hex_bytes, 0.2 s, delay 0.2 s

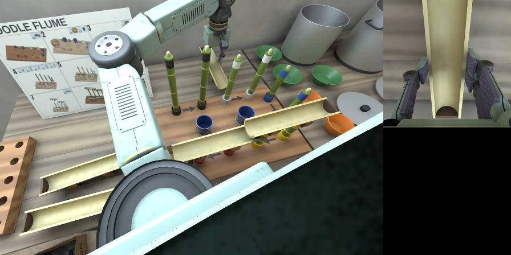R 90 437 567, 0 100 0, -96 0 -26, 52. Base. Head -26 60. Camera 501, 0 87 50, 100 0 0

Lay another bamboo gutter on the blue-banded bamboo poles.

8147B15AD800800800A4C800800800800800
